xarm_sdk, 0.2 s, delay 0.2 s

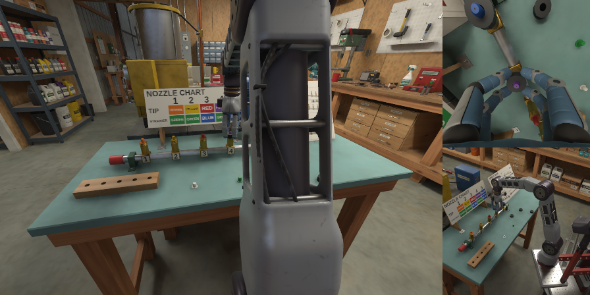R 717 -363 100, 0 1 -100, -53 85 0, 14, tips 18 -15 147, 18 15 147, -18 16 147, -18 -16 147. Base. Head -47 27. Camera 312 123 366, 61 -65 -46, -73 -68 0
arm.set_servo_cartesian([716.9, -363.2, 100.1, 179.7, 0.2, -147.8])
arm.set_gripper_position(94)
arm.move_thumb(18.5, -14.7, 146.9)
arm.move_index(18.4, 15.3, 146.7)
arm.move_middle(-18.4, 16.3, 146.9)
arm.move_ring(-18.4, -15.8, 146.6)
base.move(0.0, 0.0, 0.0)
head.move(-46.8, 27.5)

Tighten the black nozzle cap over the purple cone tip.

arm.set_servo_cartesian([716.9, -363.0, 99.6, 179.7, 0.2, -174.2])
arm.set_gripper_position(0)
arm.move_thumb(18.5, -6.0, 142.5)
arm.move_index(18.4, 3.3, 141.2)
arm.move_middle(-18.4, 2.6, 141.1)
arm.move_ring(-18.4, -3.3, 141.2)
